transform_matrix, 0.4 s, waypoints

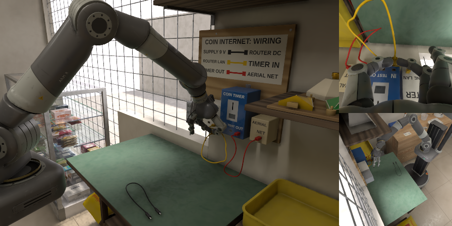R 697 -304 1036, 46 -11 -88, 23 97 -1, 7, tips 0 -18 159, 30 94 176, 0 12 161, -30 94 177. Camera -170 -693 1384, 79 55 -27, 58 -82 0
matrix: -0.859 0.230 0.457 0.697 0.200 0.973 -0.113 -0.304 -0.471 -0.005 -0.882 1.036; gripper: 0.007; thumb: 0.000 -0.018 0.159; index: 0.030 0.094 0.176; middle: 0.000 0.012 0.161; ring: -0.030 0.094 0.177

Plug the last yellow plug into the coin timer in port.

matrix: -0.897 0.235 0.373 0.707 0.214 0.972 -0.099 -0.307 -0.386 -0.009 -0.922 1.041; gripper: 0.000; thumb: 0.000 -0.008 0.152; middle: 0.000 -0.003 0.152
